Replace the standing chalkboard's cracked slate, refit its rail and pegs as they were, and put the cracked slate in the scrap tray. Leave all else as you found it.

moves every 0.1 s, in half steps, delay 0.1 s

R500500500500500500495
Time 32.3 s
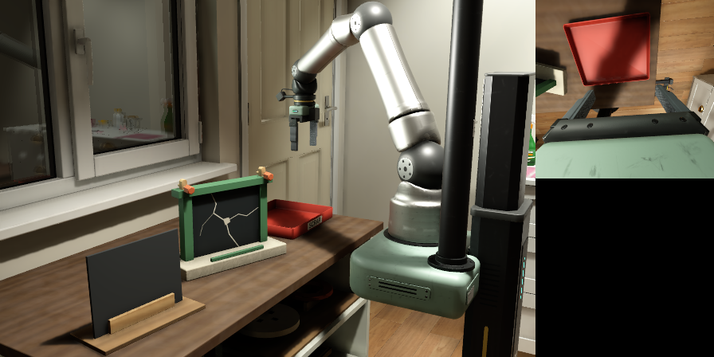C512 R529567686500600500553500585110e564478608

R494494485502502502500
R487482459505506506487
R480470434507510507500
R474464414507512509492
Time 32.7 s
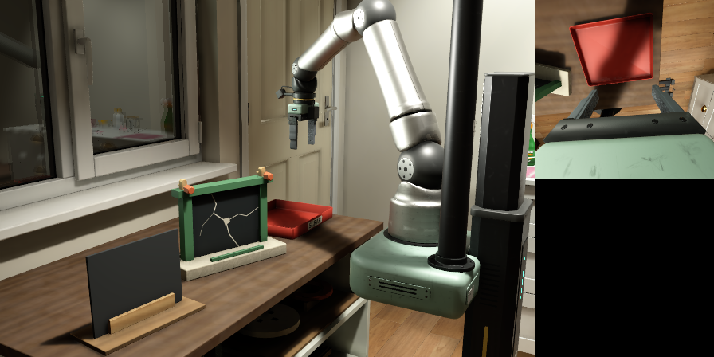C512 R527564680497600503556499583097e565475604

R471462403509514511500
R470464397509514511493
R468468395509514511500
R468472395507512509493
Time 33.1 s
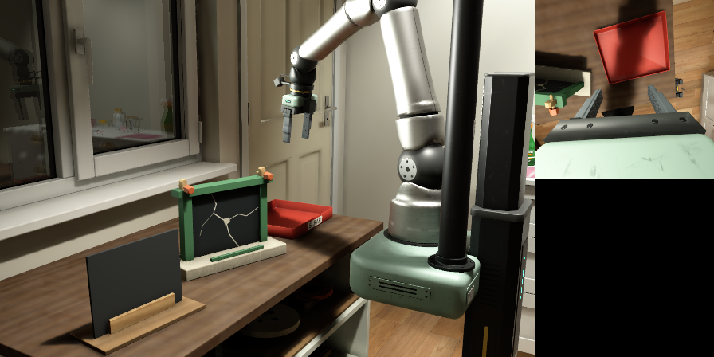C512 R520556658490599511565498576082e572466584

R470476395507512509500
R468480395507512509493
R468484393507512509500
R468490393507512509495
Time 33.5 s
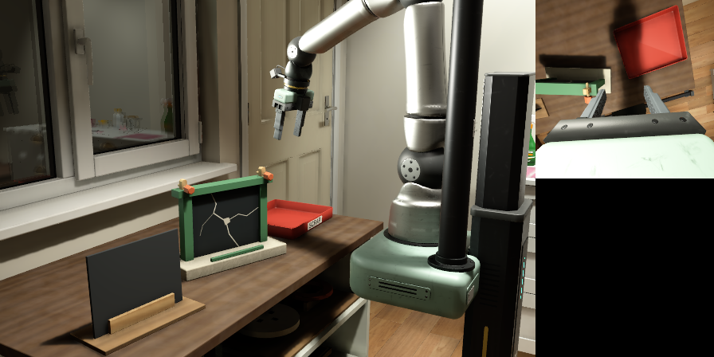C512 R513551634484597519572498570068e582463567

R470494395507510509500
R470496399507510507497
R474500416505508506500
R483502440502506504500
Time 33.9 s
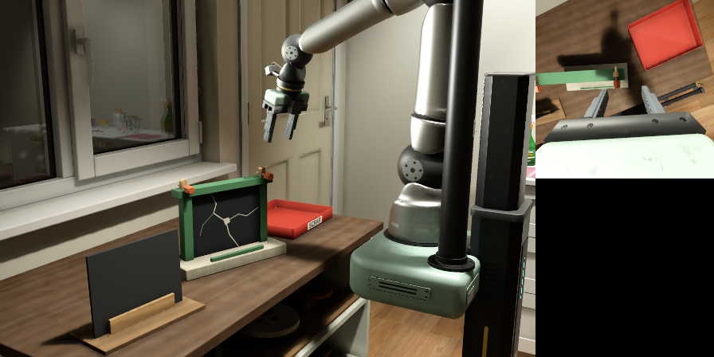C512 R506550611480594526577499564060e591463556

R490502465500504504500
R494500485
R497500494
hold
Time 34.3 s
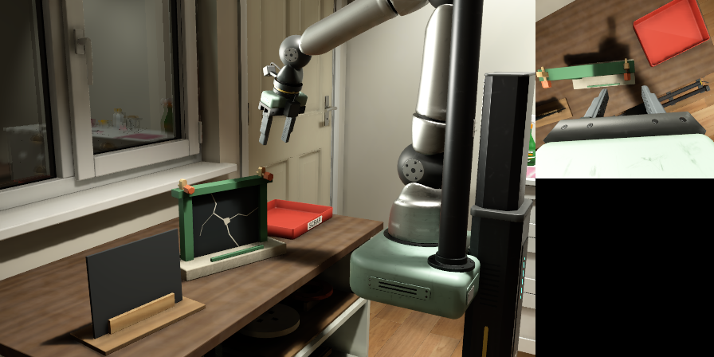C512 R504550604479594527579500562060e593463553

hold
hold
R499524508500500500495
R496550515500500500489
R492564519
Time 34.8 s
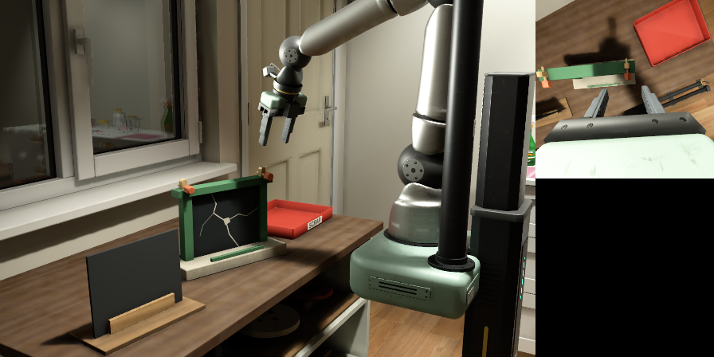C512 R504552605478594527579500562058e592463554

R492566521500498500496
R492564521
R494558517
R493546513
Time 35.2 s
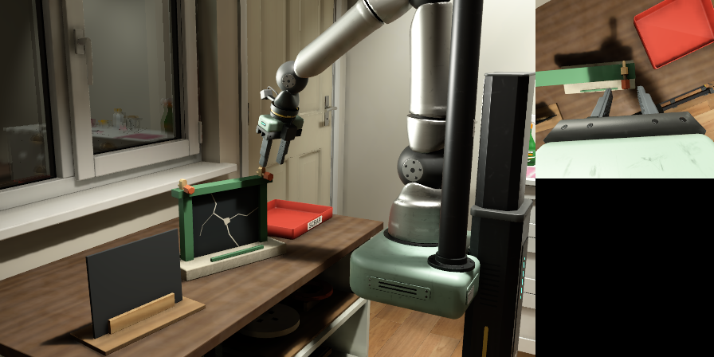C512 R502567609479594527578500562045e584463561

R493534511
R496518504
hold
hold
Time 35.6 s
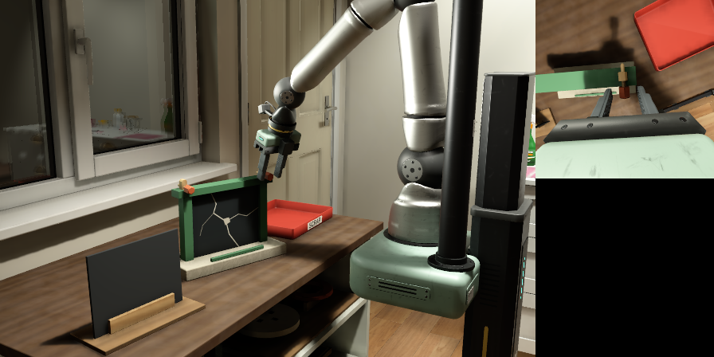C512 R501575612478594527578500562045e578463566

R500500502500500500460
R500500502500500500460
R500500500500500500475
hold
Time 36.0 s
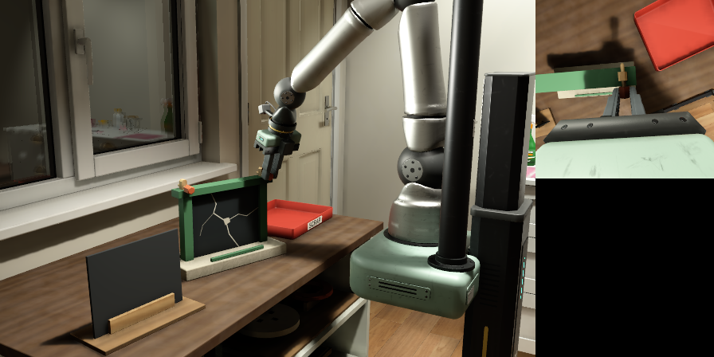C512 R501574612478594527578500562017e578463566

hold
hold
R516500480
R531500458
R536502442
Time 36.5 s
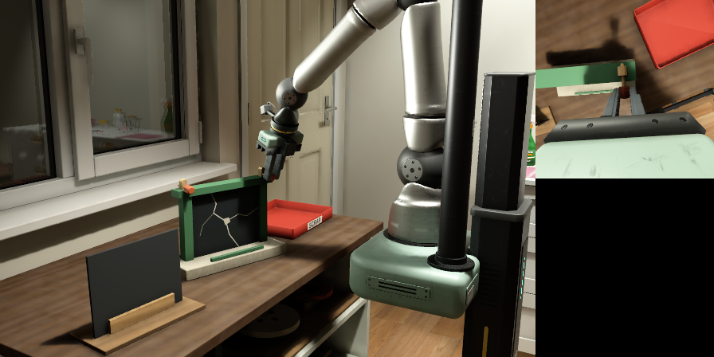C512 R503575609478594527578500562017e580463565

R530508430
R519530421
R507556423
R492578447
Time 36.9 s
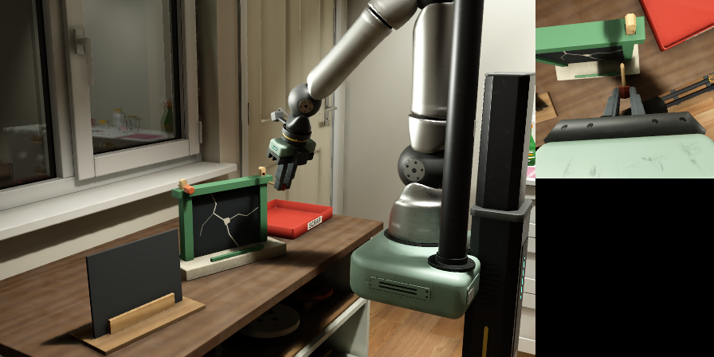C512 R509579593478594527578500562017e586463558

R483588472500500500500
R478594480
R478596480
R476596481
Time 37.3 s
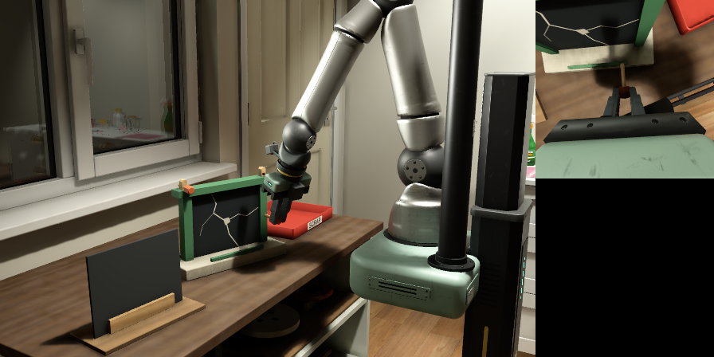C512 R505599586479594527578500563017e567465570

R474598483
R478592484
R485568490
R493542495
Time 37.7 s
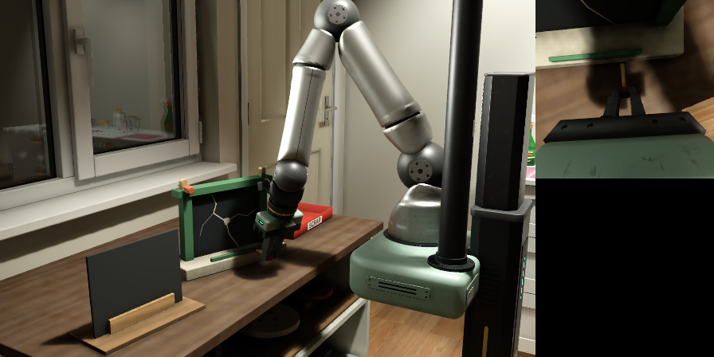C512 R500620582479594527578499562017e539477579

R498520498
R498508500500500500528
hold
hold
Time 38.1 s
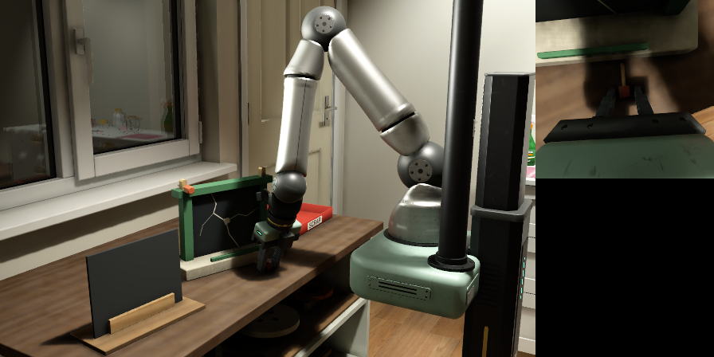C512 R500625581479594527578500562045e532483581

hold
hold
hold
R500470500
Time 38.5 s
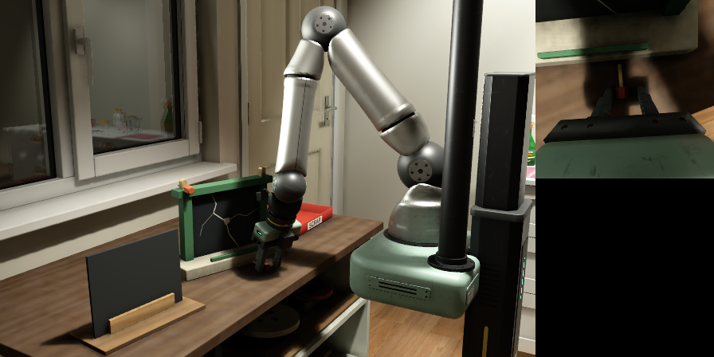C512 R500625581479594527578500562045e532483581

R496440498
R483420488
R463414478
R448414464
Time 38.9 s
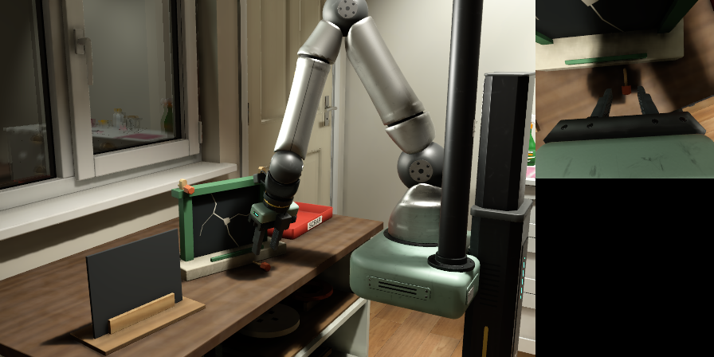C512 R496611580478594527578500562045e543474576

R437418457
R430422456e520492500
R430422456e510496503
R430420456
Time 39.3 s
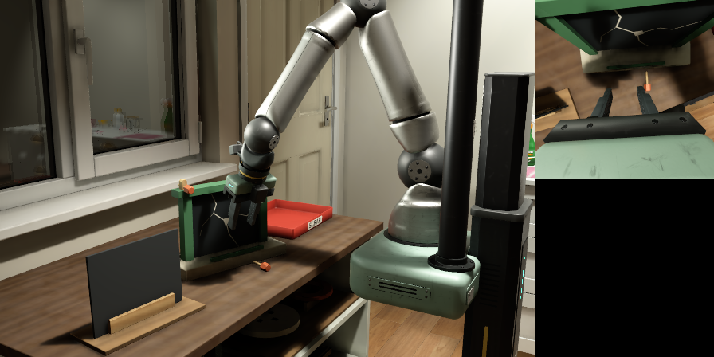C512 R482592570479594527578500562045e552470573

R431422460
R429430480
R428442502
R442464521
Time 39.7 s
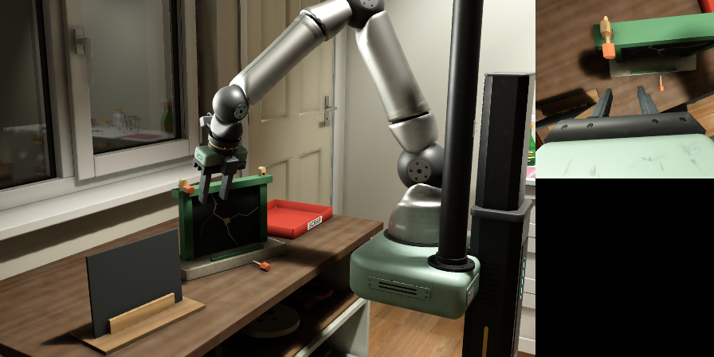C512 R467575564479594527578500562045e551470573

R463484528
R480492520
R491498509
hold
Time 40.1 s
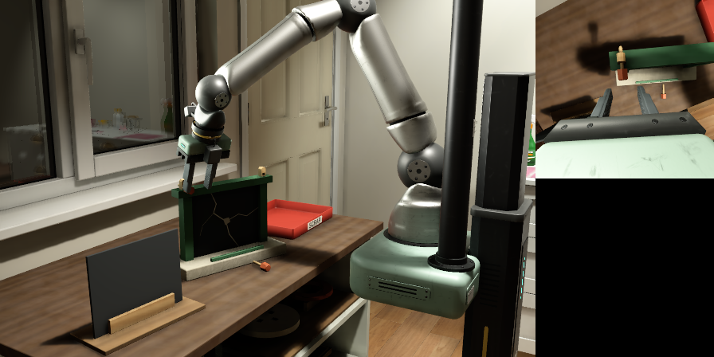C512 R459572569479594527578500562045e547472575

hold
hold
R491504511
R482510522
R479514527
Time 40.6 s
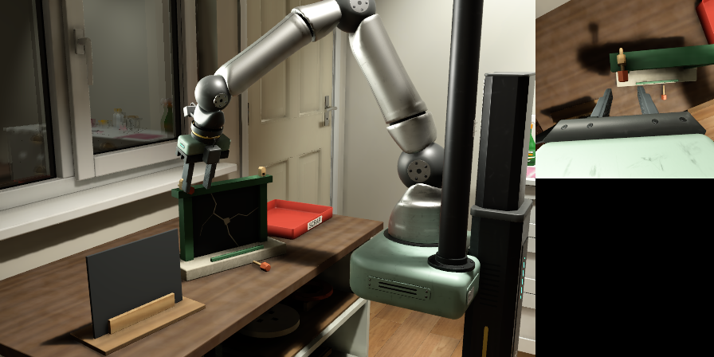C512 R458572570479594527578500562045e547473576

R482512522
R489506511
R496502504
hold
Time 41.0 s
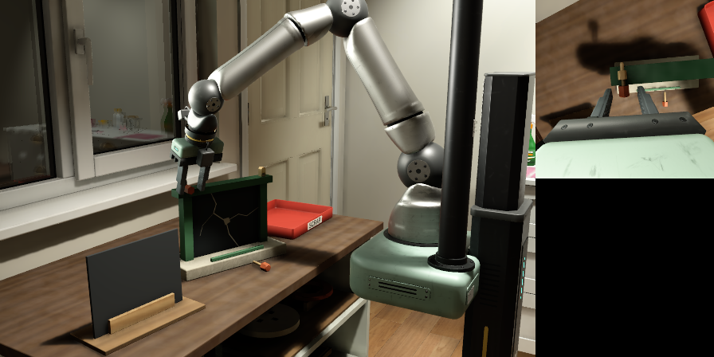C512 R455574574479594527578500562045e544475578

R500500500500500500460
R500500500500500500460
R500500500500500500466
hold
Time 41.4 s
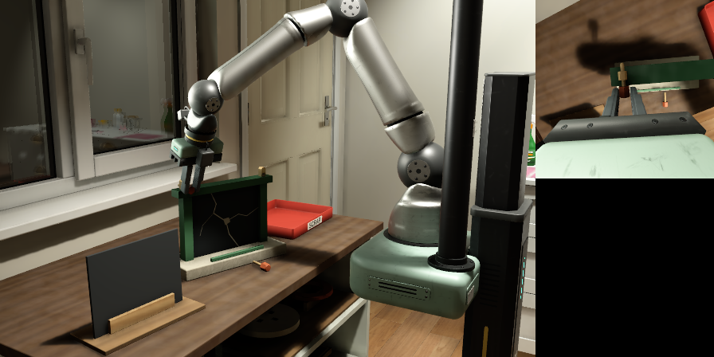C512 R454574574479594527578500562017e543475578

hold
hold
R516502480
R532502460
R542502447e522486481
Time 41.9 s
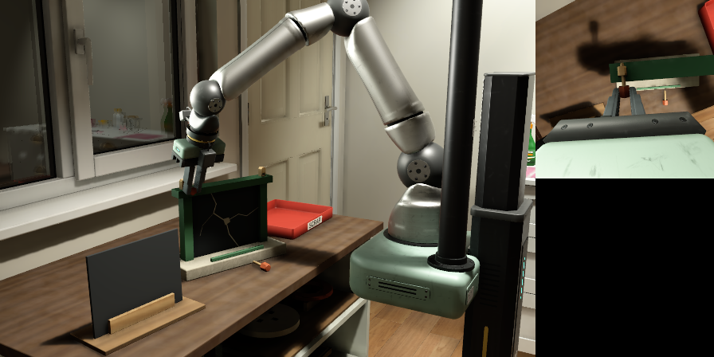C512 R457575572479594527578500562017e544474577

R544508443e520488482
R546532442e506494479
R542560445e486504482
R525588469e457520491
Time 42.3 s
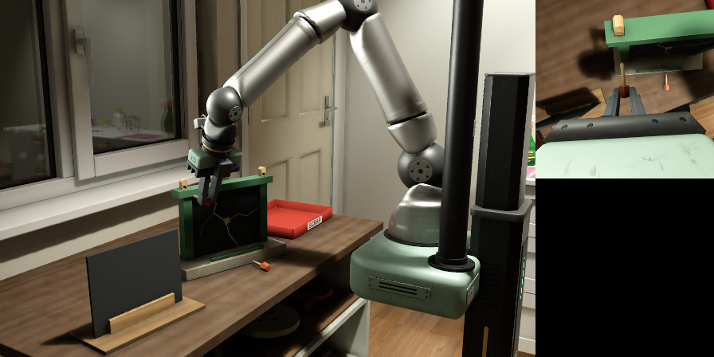C512 R467580559478594527578500562017e548472572

R507608491e436534499
R500616500e425544499
R500614500e425550493
R498608500e430552486
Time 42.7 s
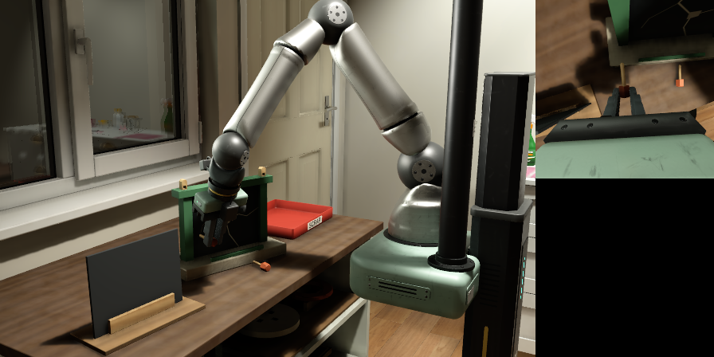C512 R469603557479594527578499562017e534479571

R498600500e436552483
R500572500e454540487
R500542500
R500520500
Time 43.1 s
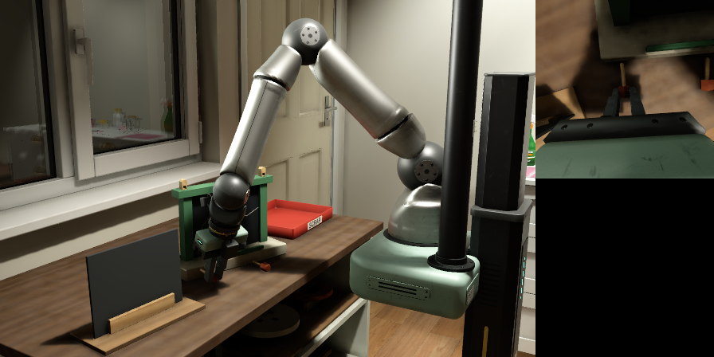C512 R468623557479594527578500562017e521490568

R500508500500500502528
hold
hold
hold
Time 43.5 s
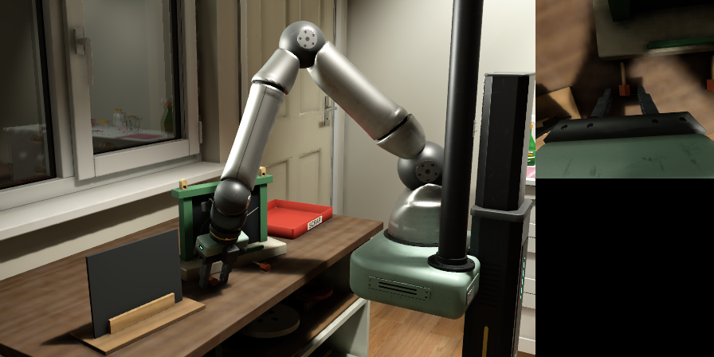C512 R468624557478594527578500562045e519492567

R500500500
hold
hold
R500472500500502500500
R502442502498506500503
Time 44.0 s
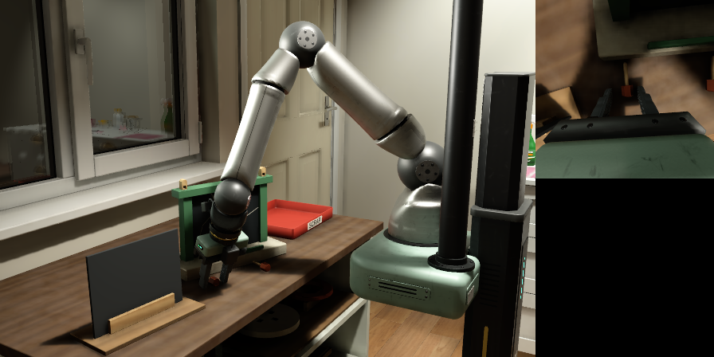C512 R468624557478594527578500562045e519492567

R507420507494520501500
R512414513490536499503
R516420516488550499500
R518430518486556502503
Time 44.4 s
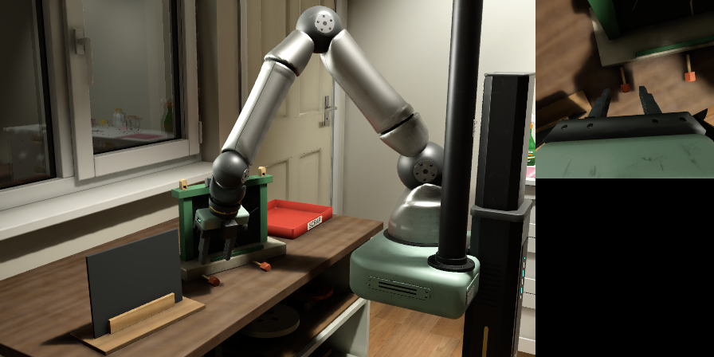C512 R470608558482595526587503549051e530482571

R518436518486558502500e548472517
R518436518486558502504e546474517
R516438520486558502500
R518438518486558502503
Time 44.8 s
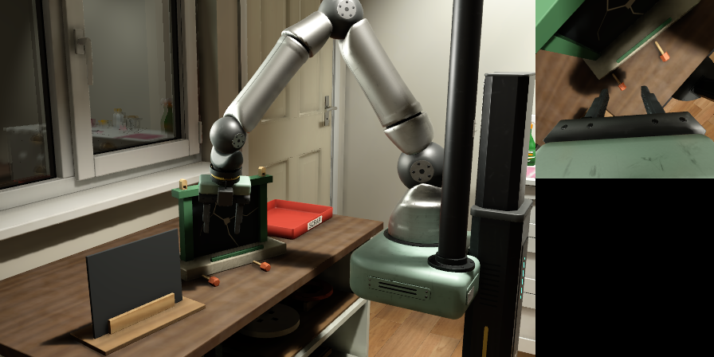C512 R474593562491597522600507506058e541475574

R518438516484558500500
R516438518484558500503
R511440527486558502500
R506444538486556502500
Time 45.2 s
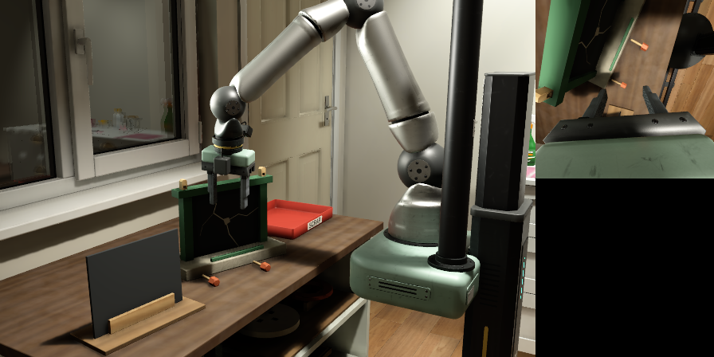C512 R478579566498599512592506461064e552470574

R493454561488552501500
R479468583490546501500
R466486588492532499500
R457500583494518501500
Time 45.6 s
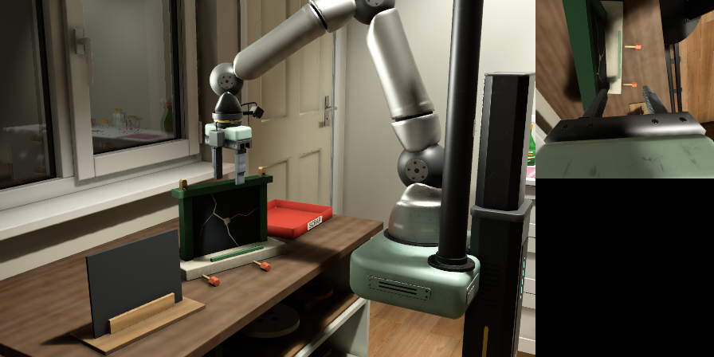C512 R477569579500600503569502427064e557468576

R461508563498508500500
R472510539
R484506520
R493504509
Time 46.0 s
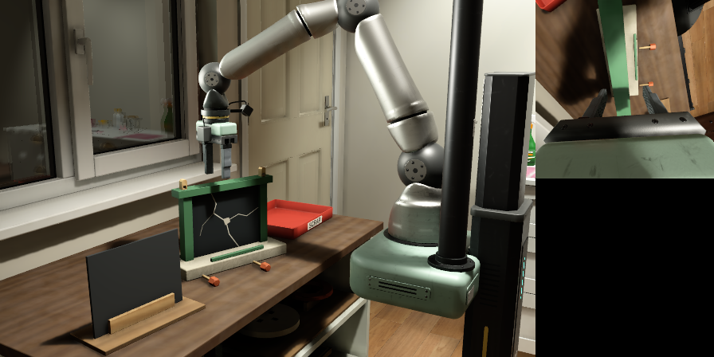C512 R469569593500600500562500422064e550473583

R498500502
hold
R500500500
hold
R500504500
